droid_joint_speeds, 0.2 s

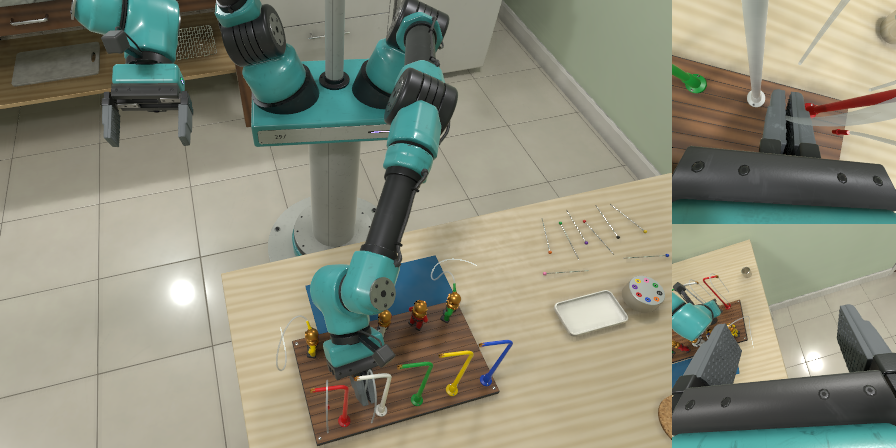R joints 8 4 108 130 -3 26, 604 -335 417, 90 -2 -43, 0 -100 4, 94. L joints -16 75 41 113 -39 70, 901 -26 71, 73 17 -67, 27 -96 5, 3. Camera 1186 -109 935, -60 6 -79, 9 100 1

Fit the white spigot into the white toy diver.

[0.00, 0.00, 0.00, 0.00, 0.00, 0.00, 0.00, 0.00, 0.00, 0.00, 0.00, 0.00, 0.00, 1.00]
